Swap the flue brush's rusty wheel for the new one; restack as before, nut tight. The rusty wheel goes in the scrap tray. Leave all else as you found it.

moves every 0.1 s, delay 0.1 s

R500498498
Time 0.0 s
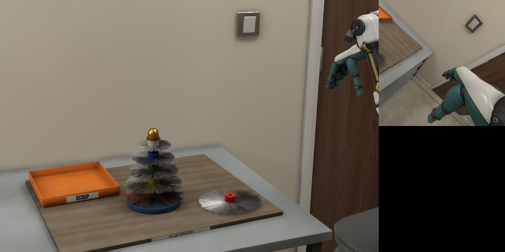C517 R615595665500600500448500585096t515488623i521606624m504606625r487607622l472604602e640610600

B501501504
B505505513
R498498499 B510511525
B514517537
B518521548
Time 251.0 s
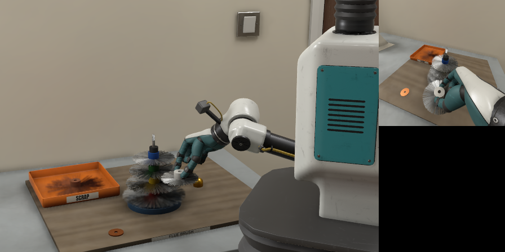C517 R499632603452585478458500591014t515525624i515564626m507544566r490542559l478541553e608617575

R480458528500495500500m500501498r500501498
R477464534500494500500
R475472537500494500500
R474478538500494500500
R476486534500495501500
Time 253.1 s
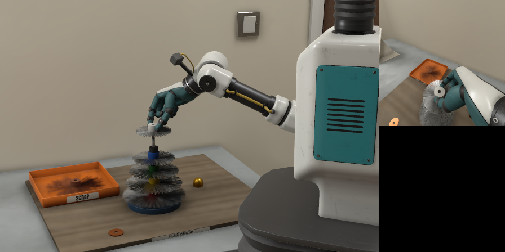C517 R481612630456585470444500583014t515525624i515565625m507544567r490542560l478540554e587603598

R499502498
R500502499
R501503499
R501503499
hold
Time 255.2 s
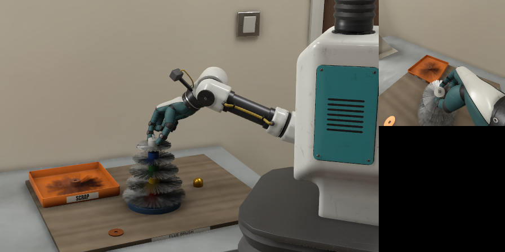C517 R481622630456585470444500583017t514523624i515566625m507544568r490542560l478540554e587607594

R500476499t501495500
R500473499m499500505r500500502
R500477499r500500502l500500502
R500484498m500500503r500500502
R500491498m500500502r500500502
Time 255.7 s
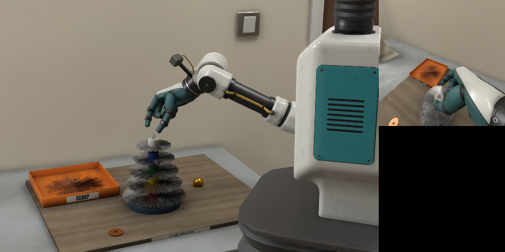C517 R481612630456585470444500583028t515517624i515576625m506544572r490542563l478540557e586603598

Rl501500501
Rr500499501l501500501
R500498499r500499501
Rl500499501
Ri500501500
Rt499493501i499509501
Rt499483502i499519501
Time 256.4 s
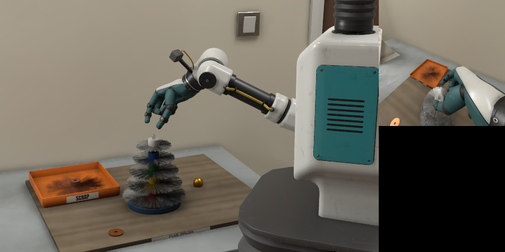C517 R481610630456585470444500583029t515517624i515577626m506544574r490541566l478539559e586602598

Rt500476500i500524499
Rt501479498i501519497
hold
hold
hold
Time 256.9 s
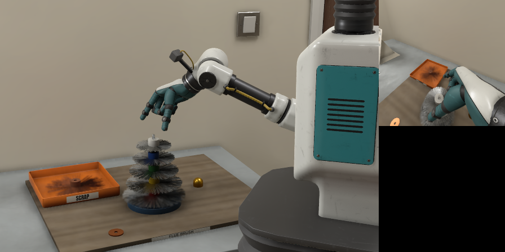C517 R481610630456585470444500583071t515489623i515605624m506544574r490541566l478539559e586602598

hold
R498497495501496499500t500515501i500488501
R496496490502492498500t500517499
R492496484504488496500t500514496i500488499
R490496479505485495500t500510491i500488488
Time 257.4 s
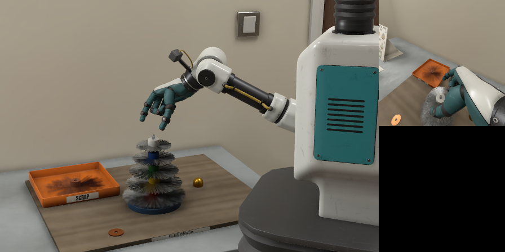C517 R480610628460586469439500579050t516503623i515593625m506544574r490541566l478539559e585602598

R488497477505483495500t500511485i500486483
R488498476505482495500t501508494i500496497
R489503476506482495500t499505498i500496499m500500497r500500498l501501498
R489509477507482495500t499499499i500500499m500499500r500500501l501500500
R489515477507482496500t499501497i500497495m500500499r500499500
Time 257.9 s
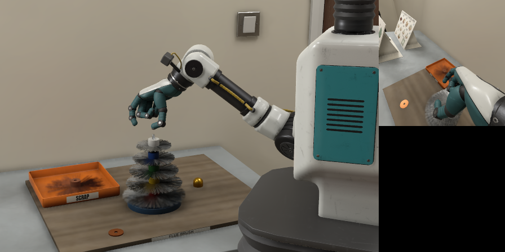C517 R475610617477592468418500557031t516516613i515579615m506544573r490541565l479539558e571607592

R489520476507482496500t500504497i500496497m500500497r500500497l500500498
R489526476507482497500m500500497r500500497
R489531476507482497500m500500497r500500497l501500497
R489535477507482498500t500495501i500504500m500500504r500500503l500500503
R489538476508482498500t500498501i500502500m500500503r500500502l500500502
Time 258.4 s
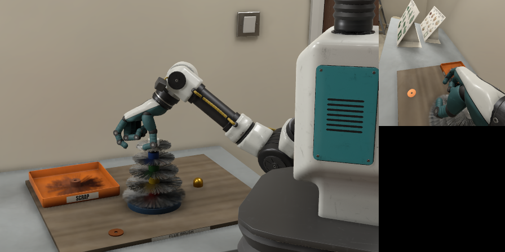C517 R469624606493596475404500529025t515519609i516575611m506544570r490540562l479539556e560614581

R489540476508481499500t500501500i500498499m500500499r500501499l500501499
R489540476508481499500t500504499r500500497
R490539477508482500500m500500497r500500497
R490539476508482501500t501497498i500504498m500500504r500500504l500499503
R490540476508482501500t501496498i500504498r500501503l500500502
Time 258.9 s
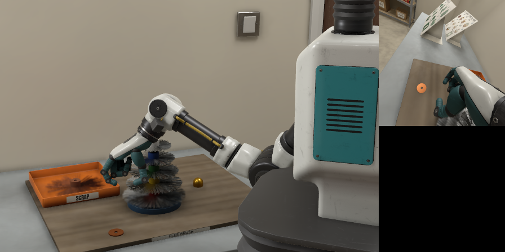C517 R464645595501599487400500497024t515520609i516574610m506543570r490540562l479540556e553620567

R489539476508482501500r500500502l500500502
R490537479508484502500t500499499r500500501l500500501
R492534482506486502500
R495527488504491501500
R498518494502496501500
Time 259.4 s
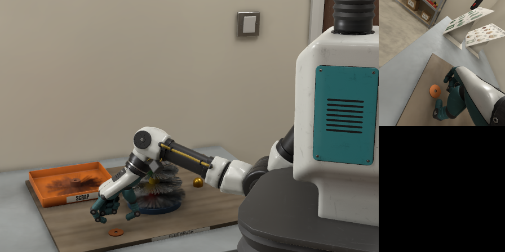C517 R459664585501600499405500469030t516516607i516578608m506544574r490541566l478539559e549622556

R500509497
hold
hold
hold
R500502499t500505500i500495500
R500505499
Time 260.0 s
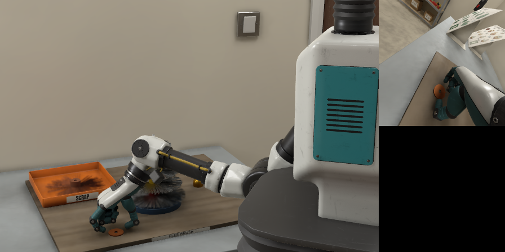C517 R459668585500600500405500468029t516516607i516578608m506544574r490541566l478539559e548623554

R500504499i501495500
Rt501503500i501495500
R501499499i501495500
Ri500495500
Rt500502499i500495500
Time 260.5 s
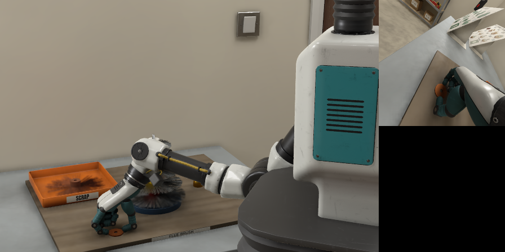C517 R458670585500600500405500468019t517522607i517569608m506544574r490541566l478539559e548623554

Rt500500499i500499499
Rt500504498i501497498m500500498r500500499l500500499
Rm500500497r500500497l500500498
Rt500505499i501495499m500500497l501500497
R501494499i501494499m500500497r500500497
R501487499t500505498i501493498m500500497r499500497l500501498
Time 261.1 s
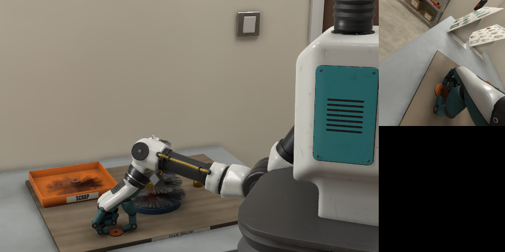C517 R459670585500600500405500468018t517523607i518569607m506544572r491541563l479539557e548623554

R501476500t500506498m500500497l500501498
R501467502t501507498i501491497m500500497r500501498l500501498
R503460507500502500500t501508497m500500497r500501498l500501498
R506455514500505500500t500509497i501490496r500501498l500501498
R510454522500507500500m500501498r500501498
